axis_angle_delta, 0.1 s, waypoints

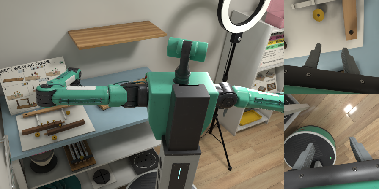R 336 -372 7, 0 0 -100, -16 -99 0, 76. L 386 579 85, 1 0 -100, 100 3 1, 44. Base. Camera -1032 308 1151, 81 -9 -58, -7 -100 5

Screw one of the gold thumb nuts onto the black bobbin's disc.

right position: 0.1 -0.1 -0.1; rotation: 0.07 0.40 -0.91 0.8
left position: -3.0 4.2 0.0; rotation: 0.00 0.00 1.00 15.7
base: 0.0 -0.1 0.0
